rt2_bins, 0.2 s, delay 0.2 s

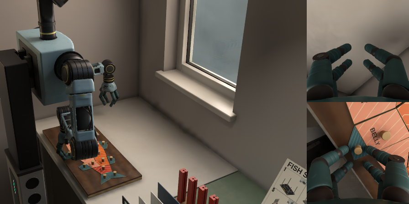R 90 -18 861, 0 0 -100, 90 -44 0, 30, tips 19 -25 131, 19 22 130, -19 18 131, -19 -19 131. L 467 309 899, 1 0 -100, -56 83 -1, 24, tips 19 20 131, 19 -20 131, -19 -20 131, -19 20 131. Base. Camera -408 -1441 1872, 50 74 -44, 84 -55 3

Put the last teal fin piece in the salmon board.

0 128 128 145 128 128 128 195 128 128 128 128 124 129 128 128 128 128 128 128 128 128 128 128 128 128 200 128 128 128 128 128 128 128 128 128 128 128 128 128 128 128
